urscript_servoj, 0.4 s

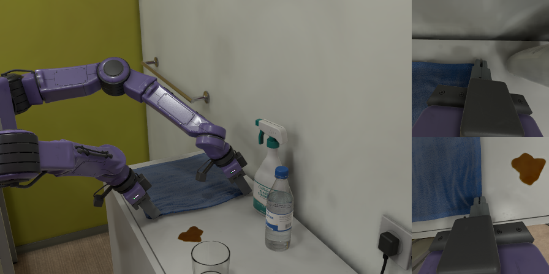R joints 101 -7 61 86 55 52 -121, 489 172 20, 43 31 -84, 58 -81 0, 2. L joints 101 29 44 59 78 51 -130, 721 342 20, 46 22 -86, 43 -90 0, 3. Torso joints 758. Camera 851 -868 725, -18 90 -40, 98 20 -1
servoj([1.7590, -0.1204, 1.0566, 1.5009, 0.9621, 0.9090, -2.1061]) # right
rq_move(248) # right
servoj([1.7559, 0.5034, 0.7730, 1.0326, 1.3618, 0.8861, -2.2776]) # left
rq_move(246) # left
set_torso([0.758])

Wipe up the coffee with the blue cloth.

servoj([1.7766, -0.1165, 1.0629, 1.5214, 0.9679, 0.9231, -2.1043]) # right
rq_move(254) # right
servoj([1.9219, 0.6015, 0.7225, 1.2666, 1.2953, 0.9364, -2.2044]) # left
rq_move(255) # left
